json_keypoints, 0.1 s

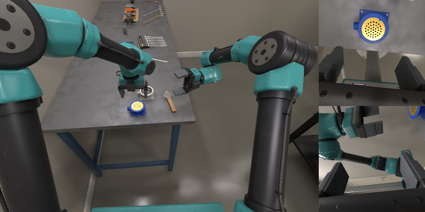R 592 -105 165, -37 93 1, 0 1 -100, 94. L 563 92 141, 0 0 -100, -4 -100 0, 94. Camera 48 -3 648, 65 -2 -76, -4 -100 0
{"right": {"points": [636.3, -216.3, 164.1, 592.6, -104.9, 221.9, 592.3, -104.2, 107.9]}, "left": {"points": [563.2, 91.8, 261.0, 560.6, 35.1, 141.0, 565.2, 148.6, 141.1]}}

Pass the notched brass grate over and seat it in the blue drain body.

{"done": true}
